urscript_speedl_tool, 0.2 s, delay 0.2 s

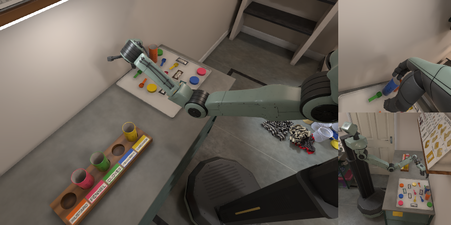R -162 636 767, -2 95 30, -9 -30 95, 73, tips 19 10 149, 31 103 150, 8 103 150, -14 48 79. Base. Camera 822, 3 83 56, 100 -4 0

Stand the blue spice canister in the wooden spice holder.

speedl(in_tool([-0.057, 0.207, 0.111, -0.02, -0.07, 0.31]), a=5)
rq_move(92)
set_thumb([0.000, 0.000, 0.000])
set_index([0.000, 0.000, 0.000])
set_middle([0.000, 0.000, 0.000])
set_ring([0.000, 0.000, 0.000])
set_base([0.000, 0.000, 0.00])
